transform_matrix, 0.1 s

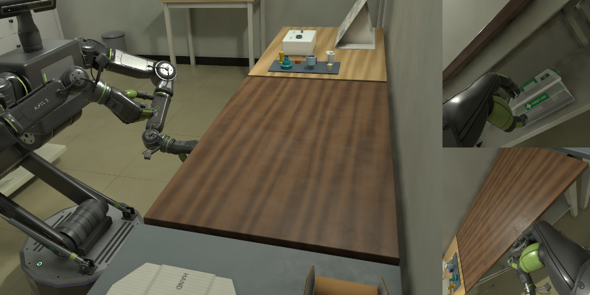R 493 -113 942, 33 90 -27, 66 -43 -62, 10, tips 15 29 125, 15 63 125, 6 44 75, -10 40 66, -21 39 59. L 526 120 587, 62 0 -78, -78 0 -62, 45, tips 15 -16 124, 24 -76 125, 6 -77 125, -10 -40 66, -22 -39 59. Base. Camera 1037 -1086 1396, -30 82 -49, 95 30 -6
right matrix: 0.673 0.660 0.334 0.493 -0.029 -0.427 0.904 -0.113 0.739 -0.618 -0.269 0.942; gripper: 0.010; thumb: 0.015 0.029 0.125; index: 0.015 0.063 0.125; middle: 0.006 0.044 0.075; ring: -0.010 0.040 0.066; little: -0.021 0.039 0.059
left matrix: 0.005 -0.784 0.621 0.526 -1.000 -0.005 0.002 0.120 0.001 -0.621 -0.784 0.587; gripper: 0.045; thumb: 0.015 -0.016 0.124; index: 0.024 -0.076 0.125; middle: 0.006 -0.077 0.125; ring: -0.010 -0.040 0.066; little: -0.022 -0.039 0.059
base: 0.000 0.000 0.000

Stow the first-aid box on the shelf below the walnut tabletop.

done
